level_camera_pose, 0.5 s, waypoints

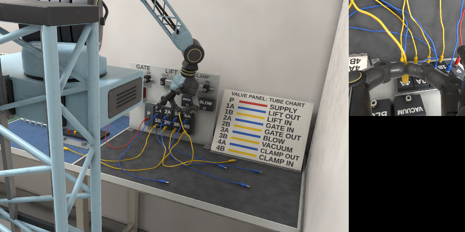R 57 477 1357, -9 98 20, -90 -17 40, 0, tips 0 -13 158, 30 95 176, 0 6 161, -30 95 176. Camera 1528, 2 34 94, 100 -6 0
R514619589491598520410483540000t500500500i500500500m500500500r500500500

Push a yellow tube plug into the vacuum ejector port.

R515620597489597520409482537000t500510494i500498501m500484489r500498501
